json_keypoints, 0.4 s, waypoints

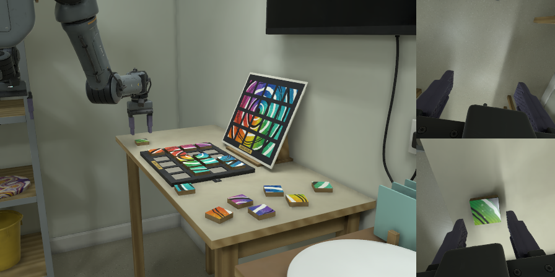R 498 -531 857, 0 0 -100, -1 -100 0, 62. L 457 -78 967, 0 0 -100, 0 -100 0, 94. Base. Camera -1032 -129 1246, 88 -40 -26, -42 -91 -1
{"right": {"points": [497.4, -530.8, 976.7, 498.0, -489.9, 856.7, 497.3, -571.8, 856.7]}, "left": {"points": [456.6, -78.0, 1087.0, 456.8, -135.0, 966.9, 456.8, -21.0, 967.0]}, "base": [0.0, 0.0, 0.000]}

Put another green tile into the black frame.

{"right": {"points": [498.7, -531.6, 947.9, 500.6, -490.7, 827.9, 497.1, -572.6, 827.9]}, "left": {"points": [456.5, -77.8, 1087.1, 456.5, -134.8, 967.1, 456.5, -20.8, 967.1]}, "base": [0.1, -0.1, 0.000]}
